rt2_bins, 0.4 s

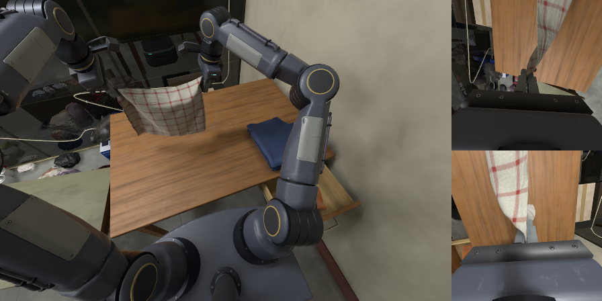R 589 -107 1091, 14 21 -97, 99 2 15, 2. L 577 194 1152, 28 -5 -96, -96 -8 -28, 2. Base. Head -17 57. Camera 40 -21 1504, 51 -16 -84, -30 -96 0

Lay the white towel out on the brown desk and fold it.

0 129 111 146 106 123 128 245 124 132 112 129 144 127 255 128 128 128 128 128
